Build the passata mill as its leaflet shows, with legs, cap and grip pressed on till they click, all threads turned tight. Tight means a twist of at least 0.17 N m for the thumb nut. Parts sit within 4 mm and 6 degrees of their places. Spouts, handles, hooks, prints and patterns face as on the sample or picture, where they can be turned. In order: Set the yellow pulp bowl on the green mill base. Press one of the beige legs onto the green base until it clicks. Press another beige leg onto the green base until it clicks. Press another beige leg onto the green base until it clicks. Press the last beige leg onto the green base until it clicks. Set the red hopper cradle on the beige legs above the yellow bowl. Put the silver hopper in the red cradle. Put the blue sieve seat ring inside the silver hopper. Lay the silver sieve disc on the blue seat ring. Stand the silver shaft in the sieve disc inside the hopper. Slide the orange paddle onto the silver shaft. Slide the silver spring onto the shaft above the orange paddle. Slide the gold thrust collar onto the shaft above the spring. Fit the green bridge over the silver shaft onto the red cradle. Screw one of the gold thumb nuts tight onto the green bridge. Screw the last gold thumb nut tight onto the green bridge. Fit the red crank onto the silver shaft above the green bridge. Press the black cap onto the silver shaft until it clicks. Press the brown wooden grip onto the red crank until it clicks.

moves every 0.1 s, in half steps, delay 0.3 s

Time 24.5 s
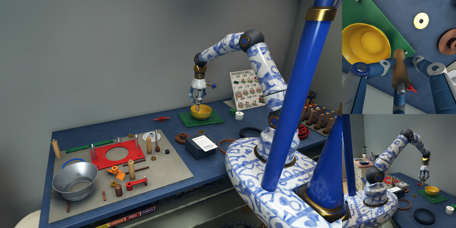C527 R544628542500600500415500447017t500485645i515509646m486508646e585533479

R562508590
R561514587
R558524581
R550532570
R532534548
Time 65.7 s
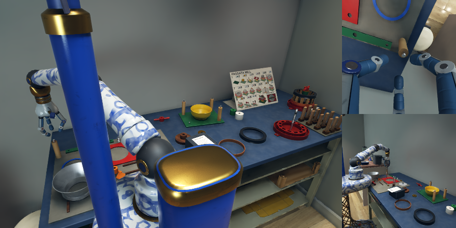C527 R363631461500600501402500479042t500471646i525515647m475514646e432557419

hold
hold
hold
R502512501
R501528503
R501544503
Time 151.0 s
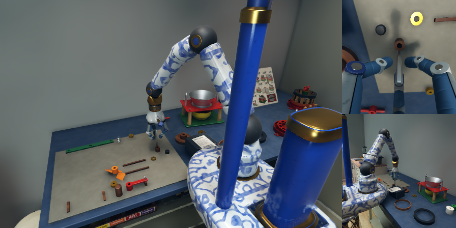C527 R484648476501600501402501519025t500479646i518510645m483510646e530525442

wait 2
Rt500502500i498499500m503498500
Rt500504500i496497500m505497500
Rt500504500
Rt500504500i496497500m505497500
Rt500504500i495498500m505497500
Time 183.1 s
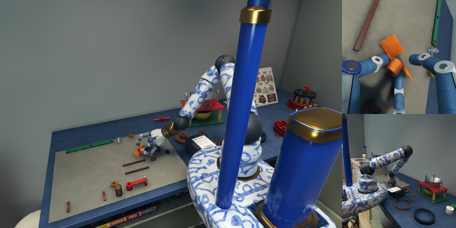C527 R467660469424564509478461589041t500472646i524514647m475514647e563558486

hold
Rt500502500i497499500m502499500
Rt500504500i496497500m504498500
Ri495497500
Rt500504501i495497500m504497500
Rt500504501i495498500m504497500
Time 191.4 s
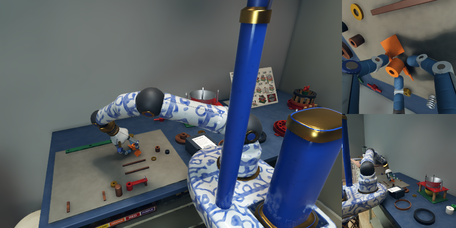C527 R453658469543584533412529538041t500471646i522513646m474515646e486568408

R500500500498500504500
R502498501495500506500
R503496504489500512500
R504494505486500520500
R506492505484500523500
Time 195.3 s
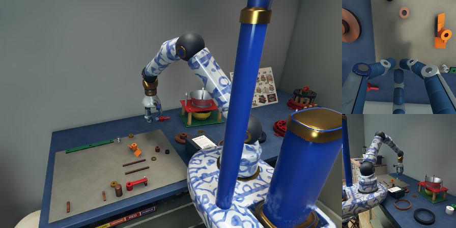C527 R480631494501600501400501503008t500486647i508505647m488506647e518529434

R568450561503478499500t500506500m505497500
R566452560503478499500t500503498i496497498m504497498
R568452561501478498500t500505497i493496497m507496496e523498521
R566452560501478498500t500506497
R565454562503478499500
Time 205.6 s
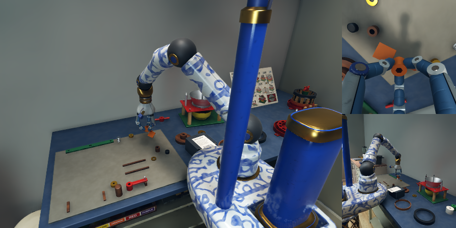C527 R474638488500600501422499563017t500484645i514508645m486509646e511533429

R572454566501476498500
R572454566500476500500
R573456568500476500500e529496531
R574456571500476500500e525500531
R571458568501476498500
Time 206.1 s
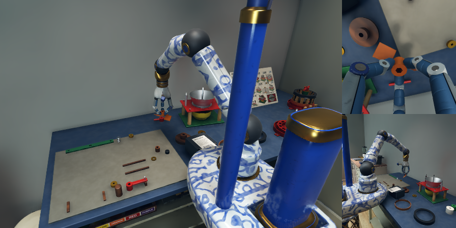C527 R494626506500600500410500543017t500484645i514508645m486509646e523527439

R572458566501476498500
R574458567500476500500
R573458568500476500500
R573460568502476501500
R573460568502476501500
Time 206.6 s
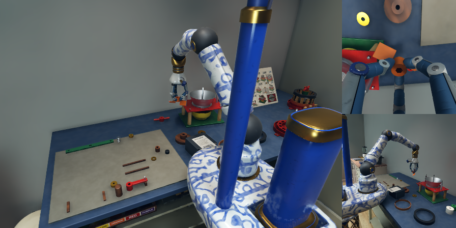C527 R514613525500600500402500520017t500484645i514508645m486509646e532527448

R575460569500476500500
R573462568501476498500
R573464568501476498500
R570468565502478501500
R566474560502480501500
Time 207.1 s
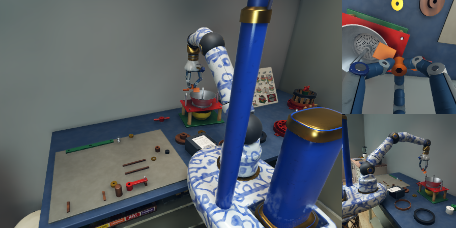C527 R535602544499600499400499497017t500484645i514508645m486509646e541533462

R551486546500484500500
R530498529500490500500
R513502514
R503500504
hold
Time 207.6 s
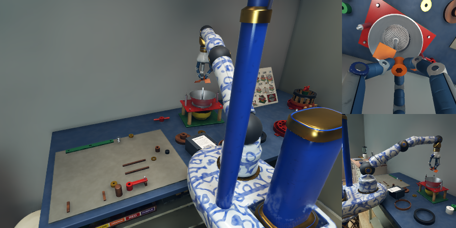C527 R552595560500600499402499478017t500484645i514508645m486509646e554548480

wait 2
R500500500
R500510500
R500526500
R500540500502500501500
R501548498
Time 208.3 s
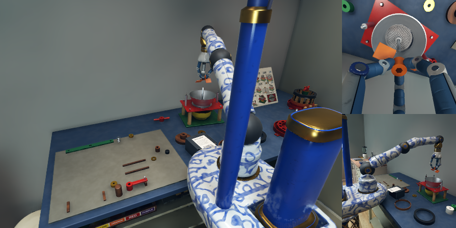C527 R553595561499600500403499478017t500484645i514508645m486509646e556552482

R503544499
R502530501e488500496
R499520502
R498514499
R501510498
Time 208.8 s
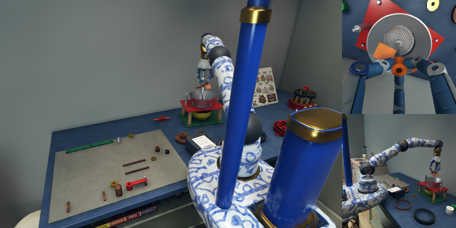C527 R553606561499600500403499478017t500484645i514508645m486509646e553548480

hold
hold
hold
R500512500
R500528500t500529481i464480468m536478467
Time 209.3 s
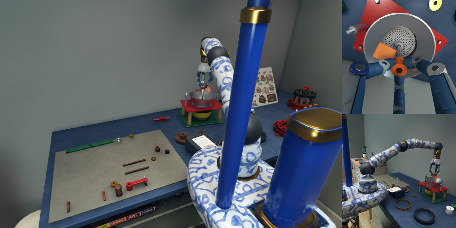C527 R553610561499600500403499478017t500484645i514508645m486509646e552548479

R500540500
R500546500501500503500
R500550500
R500550500
R498548499
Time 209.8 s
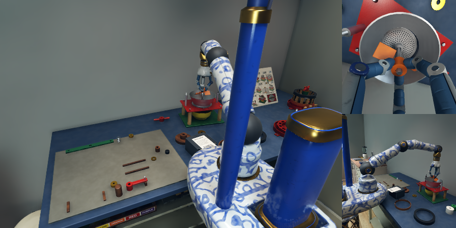C527 R553617561499600500403499478017t500484645i514509645m486508646e551549479

R500544500
R500532500
R500520500
hold
R501502498
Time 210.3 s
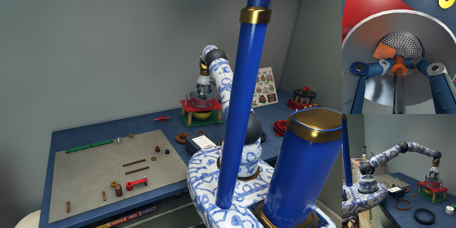C527 R553629561498600500403498477017t500484645i514509645m486508646e551551481

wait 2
Rt500523487i471483478m530482477
Rt500508496i489494494m511493494
Rt500499500i500500501m500500501
Rt500499500i501501500m499501500
Rt500499500i501501500m499501500
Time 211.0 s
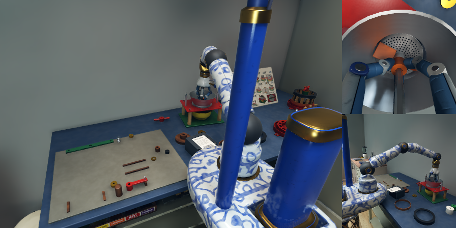C527 R553632561498600501403498477017t500484645i514509645m486508646e550552481

Rt500498499i501501499m499501499
Rt500494500i505503500m495503500
Rt500490501i509504500m492505500
Rt500493501m493504500
Ri505502500
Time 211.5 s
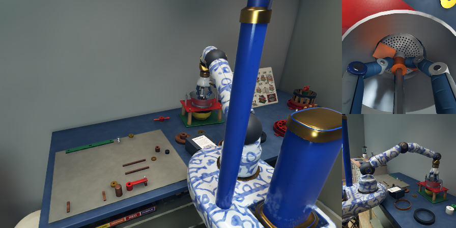C527 R553632561498600501403498478023t500481645i516510646m483510646e550552481

R500496500
R500480500
R500458500t500499500
R500430500
R501412498
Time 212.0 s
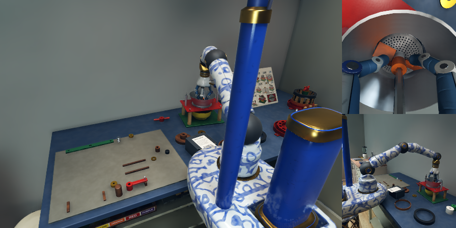C527 R553631561498600501403498478040t500473646i524514646m476514646e550552481

R499410497
R493420496
R472442484
R446464470e466474474
R424484459
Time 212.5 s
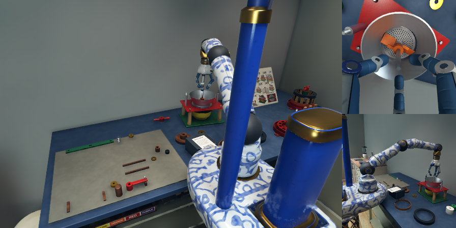C527 R552610560498600501403498478040t500472646i524514646m476514646e552547479

R414500454
R411510450498500499500
R411514450
R411518450
R411520450
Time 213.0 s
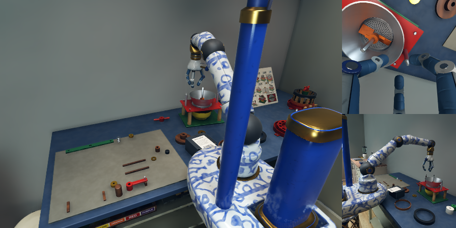C527 R534604551498600501403498478040t500472646i524514646m476514646e544540470

R413524451
R412526453e458498472
R412526453
R413528451
R414530452
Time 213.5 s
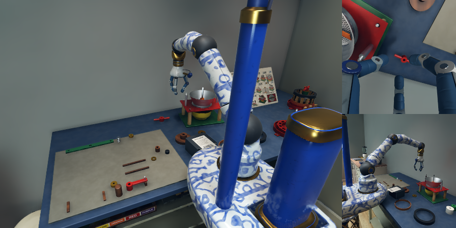C527 R510610537499600500403499478040t500472646i524514646m476514646e534535460

R414532452500500500500
R414532454
R414532454
R416534453498500499500
R416536453e454530481
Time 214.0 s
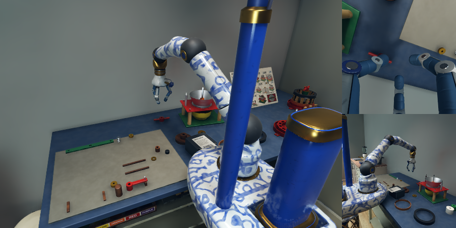C527 R485619524499600501403499478040t500472646i524514646m476514646e523536454

R416538453
R414538452
R417538456
R419540457
R419544457
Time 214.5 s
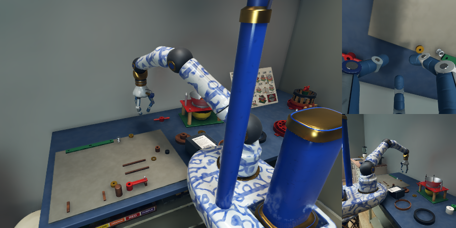C527 R461629511500600500403500478040t500472646i524514646m476514646e511544449

R422548456
R427548458
R437548466
R458540476
R477528488
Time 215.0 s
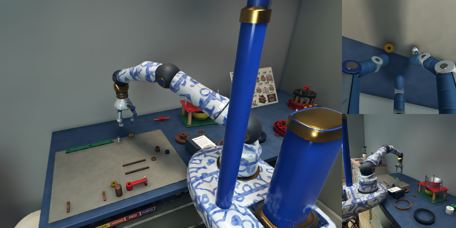C527 R439641498500600500403500478040t500472646i524514646m476514646e499558447

R491514495
R498504499500500500500
hold
hold
hold
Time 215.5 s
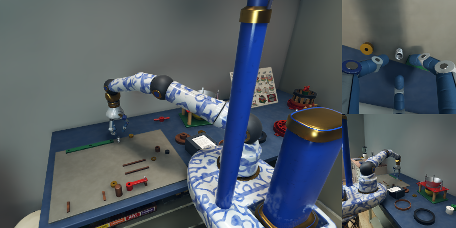C527 R430649494500600500403500478040t500472646i524514646m476514646e494570446

hold
hold
R502500501
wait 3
R500516500
R498534499t500507498i492495497m508495497
R498544499t500501500i499500500m501499500
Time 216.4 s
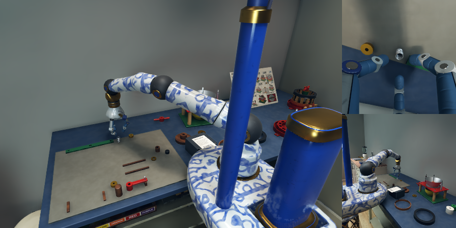C527 R430649494500600500403500478040t500472646i524514646m476514646e494570446

R500548500t500506499i493496498m507496498
R502538501500502500500t500513495i484491493m516491493
R499524502t500502500i498499500m502498500
R500510500t500495502i506503503m494503503
Rt500490504i511506505m489506505
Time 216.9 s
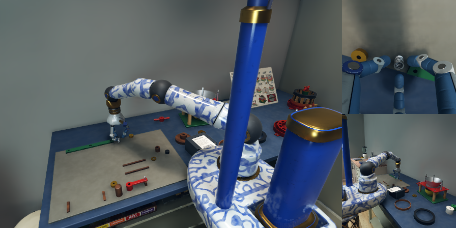C527 R430660494500600500402500478030t500476645i520511645m480512645e493575447

R500500500t500494502i507504503m493504503
Rt500498501
Rt500504500i497499500m503498500
Rt500506500i495497500m505497500
Rt500506500
